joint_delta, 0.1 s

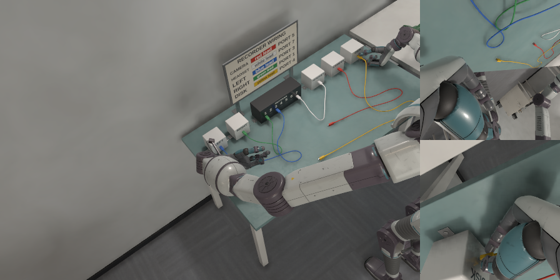R joints 28 31 -2 70 70 -66 136, 765 -428 42, 81 56 -17, -28 11 -96, 0, tips 22 45 153, 24 72 155, 9 56 79. L joints 60 54 -71 52 142 -115 51, 538 425 215, -49 -77 41, 18 37 91, 11, tips 21 -36 153, 23 -80 155, 9 -54 93. Torso joints 553. Base. Camera -248 924 1560, 58 -21 -79, -55 -81 -19

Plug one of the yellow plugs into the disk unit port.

R505508486507485484512504t500496500i499503500m500500501 L500500500500500500500499t500499500m500500500 B500500500
